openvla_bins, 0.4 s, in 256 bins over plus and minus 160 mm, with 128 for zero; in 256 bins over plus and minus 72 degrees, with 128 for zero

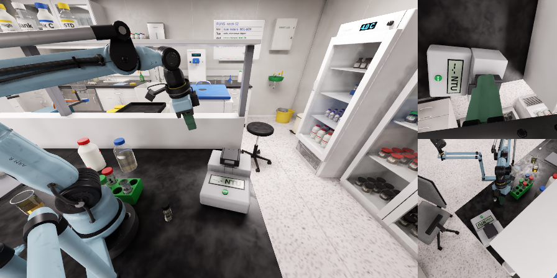R -60 -47 484, 18 68 71, -15 -69 71, 0. Camera 489, 0 -85 -52

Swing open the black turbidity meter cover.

154 148 119 146 170 169 0
